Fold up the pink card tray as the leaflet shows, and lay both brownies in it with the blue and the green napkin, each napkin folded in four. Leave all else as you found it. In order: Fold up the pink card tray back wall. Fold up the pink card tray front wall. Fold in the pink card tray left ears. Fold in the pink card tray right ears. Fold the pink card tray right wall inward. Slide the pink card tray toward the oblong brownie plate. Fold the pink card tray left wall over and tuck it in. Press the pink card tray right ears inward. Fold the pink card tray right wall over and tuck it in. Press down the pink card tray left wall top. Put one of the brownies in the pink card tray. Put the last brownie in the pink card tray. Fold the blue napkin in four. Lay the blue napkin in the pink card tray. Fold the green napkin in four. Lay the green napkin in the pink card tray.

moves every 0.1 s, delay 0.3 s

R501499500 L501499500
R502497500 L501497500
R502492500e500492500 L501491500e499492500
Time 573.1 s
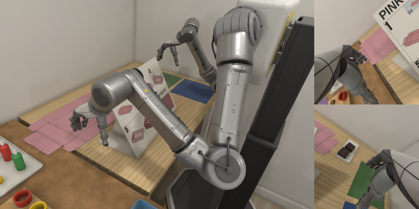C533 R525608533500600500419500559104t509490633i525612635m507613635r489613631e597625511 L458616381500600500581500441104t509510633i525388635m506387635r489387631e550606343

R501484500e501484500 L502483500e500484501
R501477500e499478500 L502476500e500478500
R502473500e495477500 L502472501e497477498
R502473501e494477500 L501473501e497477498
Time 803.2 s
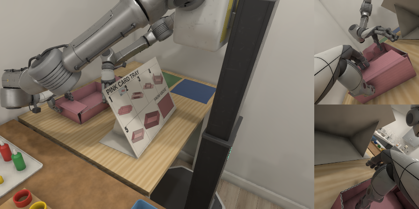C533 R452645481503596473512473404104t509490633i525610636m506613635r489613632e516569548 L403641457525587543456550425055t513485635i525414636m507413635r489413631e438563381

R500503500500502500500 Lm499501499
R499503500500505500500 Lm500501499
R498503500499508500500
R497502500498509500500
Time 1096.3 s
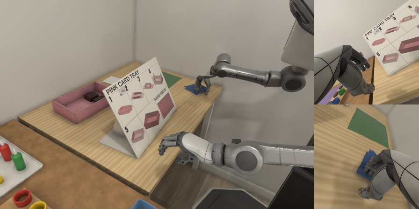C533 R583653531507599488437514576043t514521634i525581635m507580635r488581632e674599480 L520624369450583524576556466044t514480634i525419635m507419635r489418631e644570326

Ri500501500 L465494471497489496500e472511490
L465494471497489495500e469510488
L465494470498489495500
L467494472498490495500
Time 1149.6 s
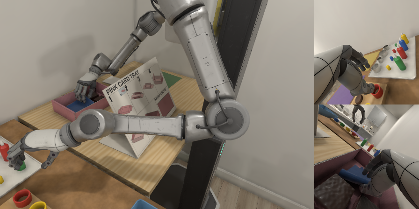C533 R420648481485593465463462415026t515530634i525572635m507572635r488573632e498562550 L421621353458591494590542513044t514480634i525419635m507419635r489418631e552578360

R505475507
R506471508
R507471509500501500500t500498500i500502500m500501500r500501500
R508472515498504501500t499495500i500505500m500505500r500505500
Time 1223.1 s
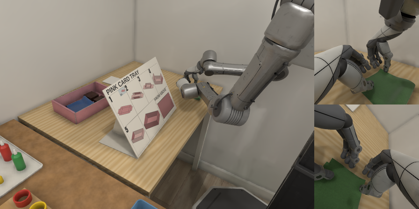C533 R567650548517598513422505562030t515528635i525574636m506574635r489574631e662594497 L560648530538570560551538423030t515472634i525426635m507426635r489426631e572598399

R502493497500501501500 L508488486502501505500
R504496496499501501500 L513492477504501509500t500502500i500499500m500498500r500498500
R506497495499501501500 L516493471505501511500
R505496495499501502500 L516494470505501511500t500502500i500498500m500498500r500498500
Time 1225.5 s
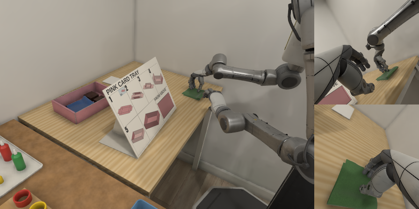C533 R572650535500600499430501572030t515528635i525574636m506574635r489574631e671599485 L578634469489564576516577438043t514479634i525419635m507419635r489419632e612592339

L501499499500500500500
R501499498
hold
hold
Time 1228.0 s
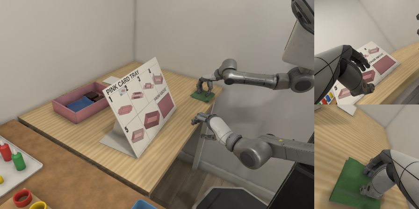C533 R585654528499600501428498570030t515527634i524574636m506574635r489574631e686600479 L554630410456569558543572446044t514479634i525419635m507419635r489418632e638568318

R506499497t499493502i500505501m500502501r500506500 L478495469497488496500
R506500497r500506500 L479496472497489497500
R504500498 L487498482498493498500
R502500499
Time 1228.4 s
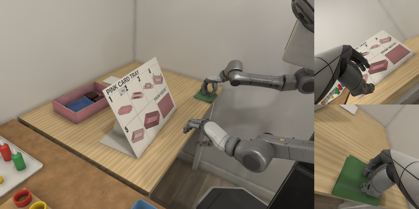C533 R591654526499600501427498569018t516535633i524568634m506571634r489568631e692599477 L544628396452574547555567450044t514479634i525419635m507419635r489418632e644565320

Rt500497500
hold
hold
hold
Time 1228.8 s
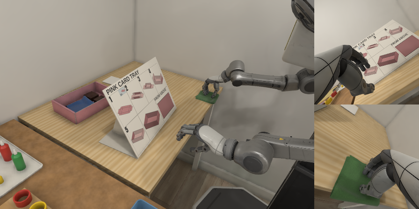C533 R593654525499600501427498568028t515529634i524573635m506573635r489574631e694599476 L538627388450577540562564455044t514479634i525419635m507419635r489418632e646565322

R500500500 L500499501
R499501501t500498501
L500500501
Rm500501500
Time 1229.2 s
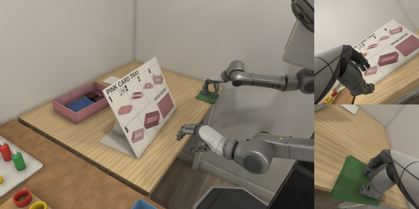C533 R593654525499600501427499568029t515528634i524573635m506573635r489574631e694599476 L538627388449577540562564455044t514479634i525419635m507419635r489418632e646565322

hold
hold
L491497488498495499500
R501502500 L482496475497491497500
R503502499t500499500 L478495469497489496500
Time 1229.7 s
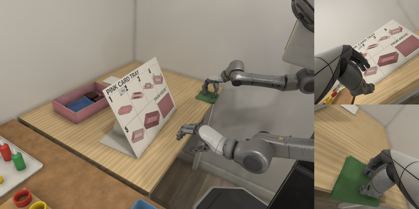C533 R593654525499600501427499568030t515527634i524573635m506574635r489574631e693599476 L538627389449577540562564455044t514479634i525419635m507419635r489418632e646566323

R504502498t500500499 L477495469497488497500
R505502498t500499500 L474495471497489497500
R505502498 L475496475498491496500
R504501498 L484497484499494497500
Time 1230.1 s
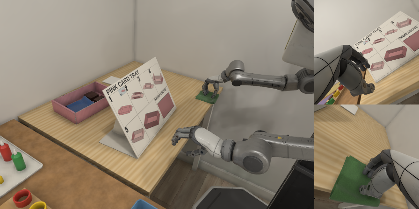C533 R593654525499600501427499568030t515527634i524573635m506574635r489574631e694599476 L533626382449579534567561458044t514479634i525419635m507419635r489418632e648567325

L494498494
Ri501500501
L500499500
hold
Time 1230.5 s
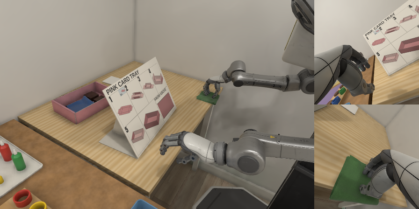C533 R594654524499600501427498568029t515529634i524574635m506574635r489574631e695599475 L523625371449583525575556466044t514479634i525419635m507419635r489418632e646570329

Rt499497501i500501500r500501500
R501498499500499500500t499495501i500502500m500502500r500502500 L492499493499498499500
R502492498501498501500t499497500i500501499m501500500r500500499 L480497483499494497500
R502487499502498502500t499495500i500504500m500503500r500503500 L473495477499492496500
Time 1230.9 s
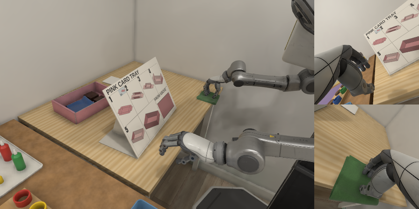C533 R595654524499600501427498569030t515528634i525574636m506574635r489574631e695599475 L523624370449583523576556467044t514479634i525419635m507419635r489418632e646571329

R502485499502498502500t500501500i499500500m500499500r500500501 L471495475498491496500
R504489497504497504500t500499500i500503500m500503500r500503500 L471495475498491496500
R508494493506496508500t500502500i500500499m500501500r500500499 L472495475498491496500
R512497491507495510500t500497499i500504500m500504500r500504500 L472495475498491496500
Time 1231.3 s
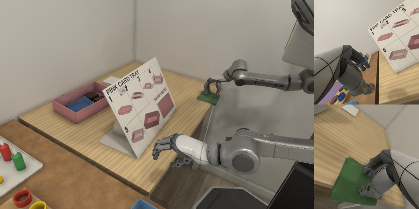C533 R595651524497600502426496567035t514524635i525576635m507575635r489576631e697598475 L516624364451585519580553472044t514479634i525419635m507419635r489418632e642574330

R513497490508494511500t500500499i500500501m499500500r500500501 L472495474499490496500
R513497491508494511500t500497499i500503500m500503500r500503500 L472495474499490496500
R512497491508494511500t500499500i500500499m500501500r500501500 L472495475498491496500
R512498491508494511500t499496500i500504499m500504500r500504500 L479497483498494497500
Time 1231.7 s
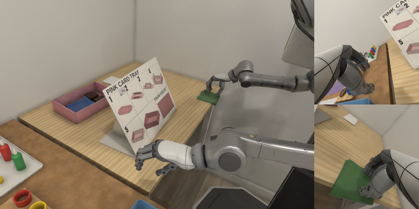C533 R598648522488599509423484562038t514524634i525578635m507578635r489578631e705597470 L503622353454588511586547481044t514479634i525419635m507419635r489418632e633581331

R512499491508494511500t499496500i500504500m500504500r500504500 L490498493499497499500
R512501492507495511500 L499499498
R511503493506497510500
R510505494505498510500
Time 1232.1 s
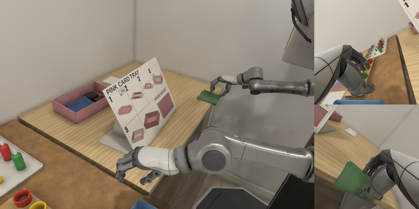C533 R601646519473595518422468554042t514522634i525579635m506580635r489580631e713594460 L493620344458590505590543490044t514479634i525419635m507419635r489418632e623585331

R509506494505498510500
R507505496504499507500
hold
hold
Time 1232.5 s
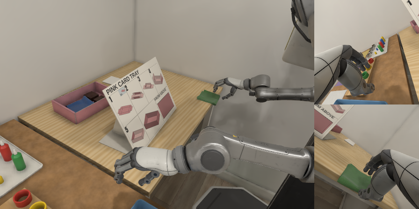C533 R606647516457587525426450544049t513518634i525583635m506584635r489584631e714592446 L492620343458591504590542491044t514479634i525419635m507419635r489418632e622586331

hold
hold
R504502498502499504500
R507504495504499508500
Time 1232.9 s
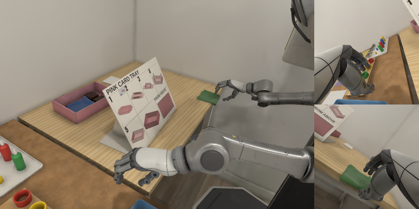C533 R607648514451583528428444541049t513518634i525583635m506584635r489584631e712592440 L492620343458591504590542491044t514479634i525419635m507419635r489418632e622586331

R509505494505499509500
R509505495505499509500
R510506495505498509500
R509506495505498510500
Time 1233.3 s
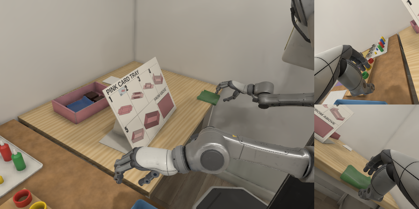C533 R608649514447579530431439539049t513518634i525583635m506584635r489584631e710592436 L492620343458591504590542491044t514479634i525419635m507419635r489418632e622586331

R509506495505499510500
R507507496505499509500
R503509499505499508500
R497511503504500508500
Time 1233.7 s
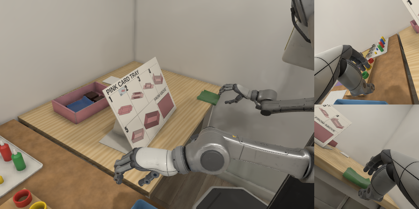C533 R612650511436569534440427532049t513518634i525583635m506584635r489584631e707592432 L492620343458591504590542491044t514479634i525419635m507419635r489418632e622586331

R493513505504501508500
R493513505504501508500
R496508504502501505500
R499503502
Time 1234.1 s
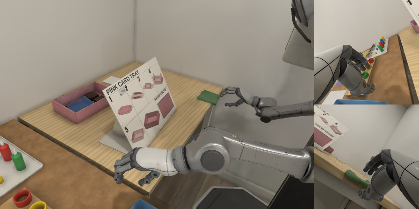C533 R613653511427557539450418526049t513518634i525583635m506584635r489584631e702594433 L492620343458591504590542491044t514479634i525419635m507419635r489418632e622586331

hold
hold
R493499504
R487499507
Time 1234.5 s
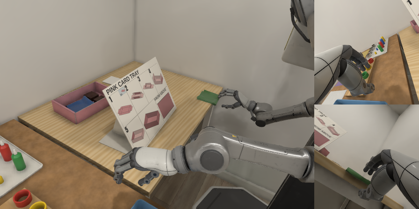C533 R610657512424550542457413524049t513518634i525583635m506584635r489584631e696597437 L492620343458591504590542491044t514479634i525419635m507419635r489418632e622586331

R483499509
R485499509t500502500i500499500m500498500r500498500
R490498506t500503500m500499500r500497500
R496498503t501509500i500496500m500498500r500495500
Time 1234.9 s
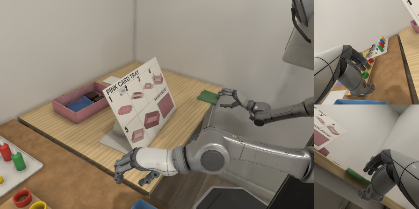C533 R608656514424550541456413524049t513518634i525583635m506584635r489584631e694598438 L492620343458591504590542491044t514479634i525419635m507419635r489418632e622586331

R498498502t500502500i500498500m500497500r500498500
R498498502t500503500i500496500m500495500r500496500
R499498501t500502500i500496500m500495500r500495500
Ri500495500m500495500r500495500
